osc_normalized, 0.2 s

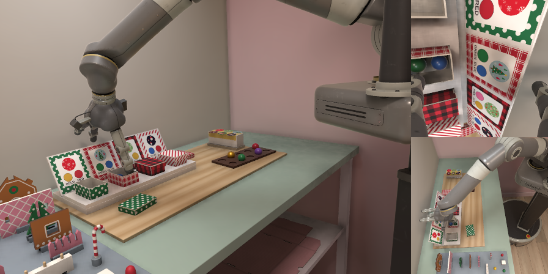R 486 628 116, 42 1 -91, 79 48 37, 152, tips 0 -93 176, 30 125 157, 0 90 178, -30 125 157. Base. Camera -497 637 371, 93 -29 -24, -31 -95 -5

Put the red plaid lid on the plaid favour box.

[0.013, -0.032, 0.123, 0.000, 0.000, 0.000, -1.00, 0.000, 0.000, 0.000, 0.000, 0.000, 0.000, 0.000, 0.000, 0.000, 0.000, 0.000, 0.000, 0.000, 0.000, 0.000]
